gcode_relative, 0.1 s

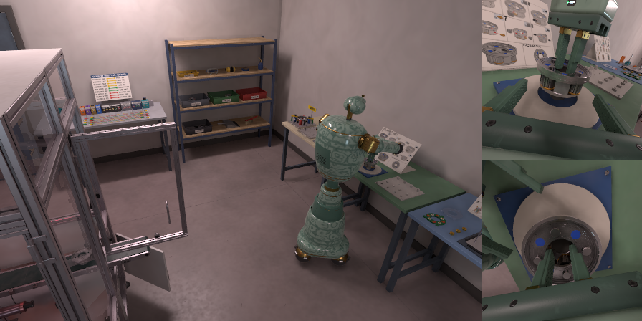R 433 39 941, 0 0 -100, 100 -1 0, 26. L 375 100 919, 69 -72 -7, -72 -69 0, 110. Base. Camera -1528 -1557 2198, 35 80 -49, 92 -40 0

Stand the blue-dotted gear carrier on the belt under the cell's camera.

T1 G91 G1 X0.0 Y0.0 Z0.0 A0.0 B0.0 C0.0 S40.2
T2 G91 G1 X6.3 Y-6.2 Z-1.8
